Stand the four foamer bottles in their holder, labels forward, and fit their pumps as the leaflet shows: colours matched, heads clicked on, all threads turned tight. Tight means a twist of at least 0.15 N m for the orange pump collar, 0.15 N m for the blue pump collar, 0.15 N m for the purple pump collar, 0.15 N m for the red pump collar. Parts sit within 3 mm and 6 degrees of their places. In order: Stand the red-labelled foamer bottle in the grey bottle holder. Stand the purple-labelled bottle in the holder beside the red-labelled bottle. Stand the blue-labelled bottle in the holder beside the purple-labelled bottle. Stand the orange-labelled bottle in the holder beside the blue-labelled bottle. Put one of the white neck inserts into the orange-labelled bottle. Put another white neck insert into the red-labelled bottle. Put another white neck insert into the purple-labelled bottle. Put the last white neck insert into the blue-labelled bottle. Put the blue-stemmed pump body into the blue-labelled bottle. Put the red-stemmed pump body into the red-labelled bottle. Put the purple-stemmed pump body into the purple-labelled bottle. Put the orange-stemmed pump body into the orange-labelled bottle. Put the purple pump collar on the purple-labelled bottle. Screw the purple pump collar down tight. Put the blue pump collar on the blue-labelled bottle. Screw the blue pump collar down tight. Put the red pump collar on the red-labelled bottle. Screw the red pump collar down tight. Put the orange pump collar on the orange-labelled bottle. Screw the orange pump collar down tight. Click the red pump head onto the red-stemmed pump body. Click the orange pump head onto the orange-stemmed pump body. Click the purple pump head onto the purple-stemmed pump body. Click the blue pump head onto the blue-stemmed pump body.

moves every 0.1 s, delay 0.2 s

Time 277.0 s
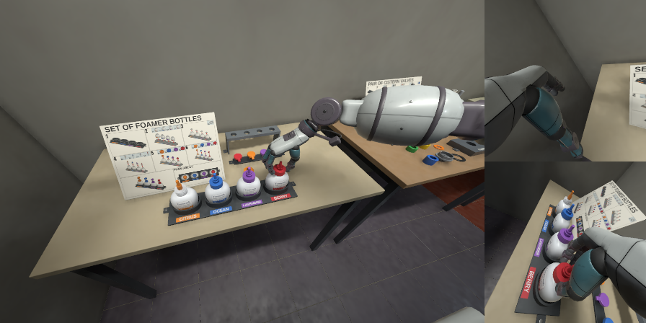C544 R536613360500600500400500508039t521526653i535586654m508586654e651537297 L359544314500600500584500446119t521514652i530370654m506370654e337505194 E486544

R500502500501532500500
R500502500501532500500
R500502500501533500500
R500502500501534500500
R500502500501536500500
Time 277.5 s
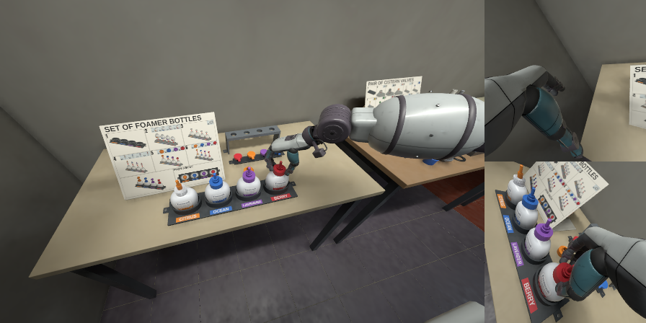C544 R536613359500600500421500561039t521526653i534585654m508586654e655536291 L359544314499600500584500446119t521514652i530370654m506370654e337505193 E486544

R500502500501538499500
R500502500500542499500
R500502500500547499500e473497536
R500502500501550499500
R499502500501551498500
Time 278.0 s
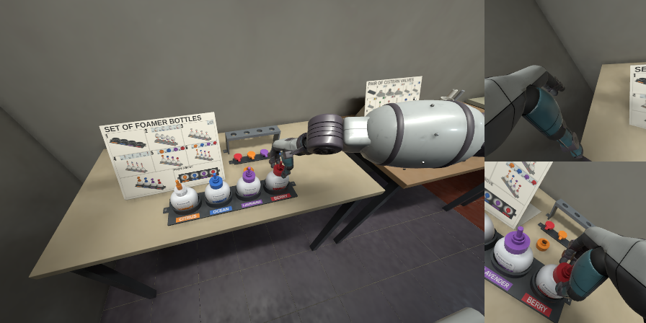C544 R536614359499600499473500596039t521526653i534585654m508586654e651538296 L359544314499600500584500446119t521514652i530370654m506370654e337505193 E486544

R499502500500551498500e452500548
R500502500499551498500
R500502500499550498500e452503539
R499502500499549498500e453493535
R499502500499542497500e460481528
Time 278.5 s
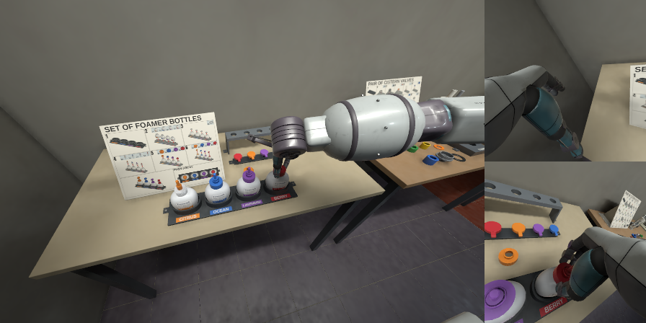C544 R536614359498600500557502582039t520526653i534585654m508586654e632537317 L359544314499600500584500446119t521514652i530370654m506370654e337505193 E486544

R499502500499531497500e468477520
R500501500499519498500t502514498i499493499m500494499e480480511
Rt500501500i500499500m500499500e490485505
R501500501t500499500i500501500m500500499e494488502
Rm500500499e496488501
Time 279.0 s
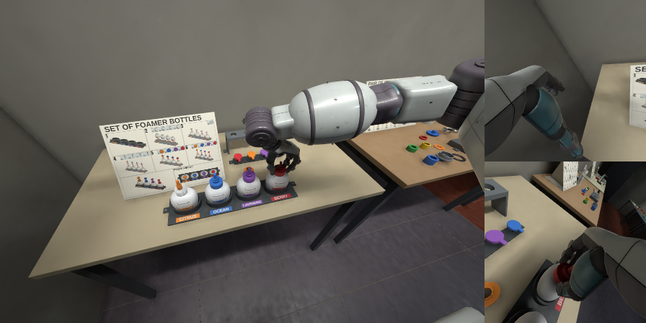C544 R536614359499600499595501532039t520526653i535586654m508587654e616530328 L359544314499600500584500446119t521514652i530370654m506370654e337505193 E486544

R499499501500497500500t501500500i500501500m500501500 Le499503500
R499500500500491500500i500501500m500501500e502494498
R500500499500480500500t500496500i500505500m500505500 Le500502500
R500498500500465500500t500492500i499511500m500510501
R500498500500454501500t501490500i499513500m500512501
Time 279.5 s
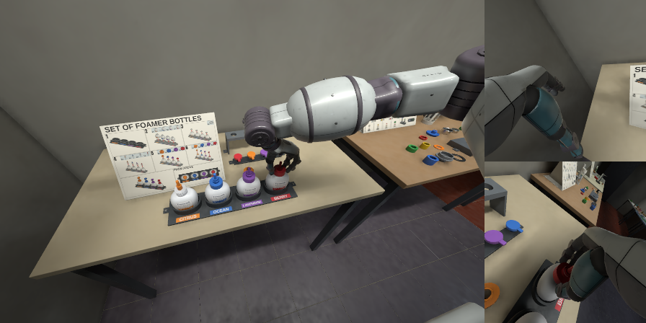C544 R536614359499600499594501535044t521524653i535588655m508588654e615525328 L359544314499600500584500446119t521514652i530370654m506370654e337506193 E486544

R502502498500448501500t501493500
R501500499501446501500t501497500i500504500
R501500500501446501500
R500500500500447502500e551512452
R501500500500449502500
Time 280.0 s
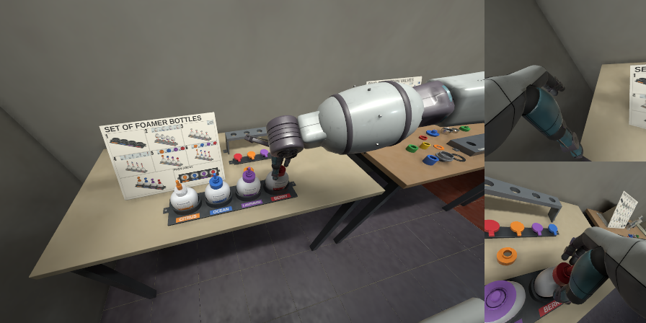C544 R536614359501600499543501591066t521514653i534601655m508601655e632525316 L359544314500600500584500446119t521514652i530370654m506370654e337505193 E486544

R501499500501452502500e537508457 Le501498500
R501500500500458503500
R501500500500462503500
R501500501499465502500e512501482
R501500500499467501500
